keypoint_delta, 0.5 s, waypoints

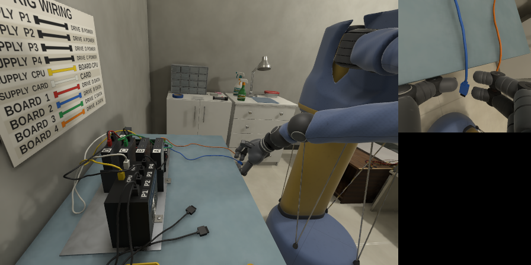R 211 449 695, -37 78 51, 22 -46 86, 23, tips 0 -23 158, 15 23 160, -15 23 160. Base. Camera 1231, 3 41 91, 100 -7 0

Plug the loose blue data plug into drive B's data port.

R498501499503492515497506489t500507501i500491500m500491500 B500500500
